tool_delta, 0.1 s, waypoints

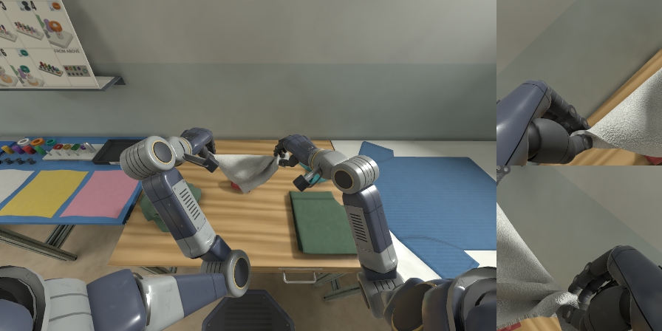R 105 413 395, -27 87 42, -41 -50 76, 13, tips 19 33 124, 22 62 127, 4 60 126, -14 62 124, -30 65 112. L -118 389 387, 9 94 33, -26 34 -90, 0, tips 16 -40 125, 22 -51 126, 3 -48 126, -13 -47 122, -28 -49 109. Base. Head 0 49. Camera 846, 0 75 66, 100 0 0

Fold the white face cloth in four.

R506499508499503502541t495476500i498521497m500517499r501517498l502515498 L502499498500500499500t504462480i497522490m502511494l500499500 B500500500 E496500
